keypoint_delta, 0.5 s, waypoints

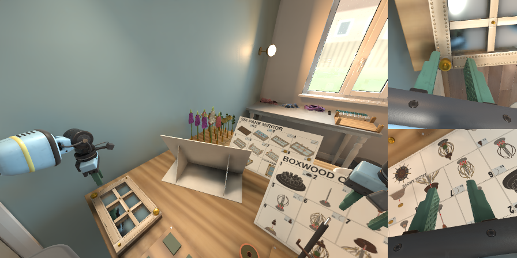R 384 313 195, 7 98 19, -57 -11 81, 39. L -415 456 436, 6 100 2, 51 -2 -86, 34. Base. Head 26 26. Camera 568, 0 43 90, 100 0 0

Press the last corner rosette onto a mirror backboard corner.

R500500500 L597381558548490509557491524 B500500500
